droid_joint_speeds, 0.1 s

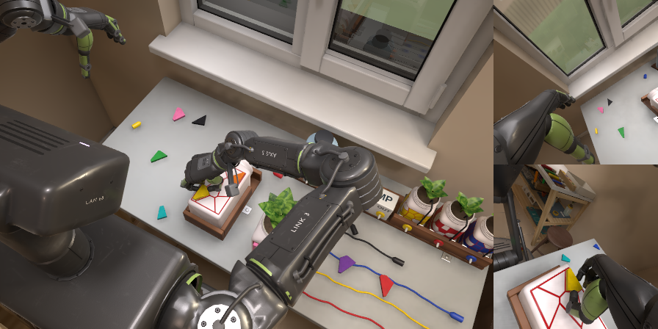R joints 93 17 -121 97 -52 34 116, 355 39 105, 0 0 -100, -44 90 0, 10, tips 17 28 107, 18 64 108, 6 44 69, -10 40 61, -21 40 55. L joints 96 70 -59 123 83 -97 50, 411 289 422, 0 0 -100, -100 0 0, 96, tips 15 12 123, 21 -106 124, 4 -106 125, -13 -107 122, -28 -104 102. Torso joints 448. Base. Camera -13 -288 1032, 45 24 -86, 46 -89 0

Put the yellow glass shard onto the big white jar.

[-0.01, 0.00, -0.01, 0.00, -0.01, -0.02, 0.00, 0.92, 0.000, 0.000, 0.000, 0.000, 0.000, 0.000, 0.000, 0.000, 0.000, 0.000, 0.000, 0.000, 0.000, 0.000, 0.000, 0.00, 0.00, 0.00, 0.00, 0.00, 0.00, 0.00, 0.00, 0.000, 0.000, 0.000, 0.000, 0.000, 0.000, 0.000, 0.000, 0.000, 0.000, 0.000, 0.000, 0.000, 0.000, 0.000, 0.000, 0.000, 0.000, 0.00]
